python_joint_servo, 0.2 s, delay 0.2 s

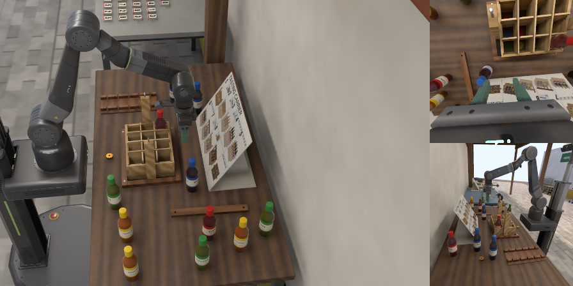R joints 1 33 81 0 67 -2, 558 -75 238, -1 1 -100, -1 100 1, 50. Torso joints 484. Base. Camera 438 -1366 1500, 13 69 -71, 99 -14 4
arm.servo_j([0.023, 0.570, 1.414, 0.007, 1.161, -0.033])
arm.gripper.move(0.050)
torso.move(0.484)
base.move(0.000, 0.000, 0.000)

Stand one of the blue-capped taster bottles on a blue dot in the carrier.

arm.servo_j([0.141, 0.657, 1.314, 0.001, 1.174, -0.148])
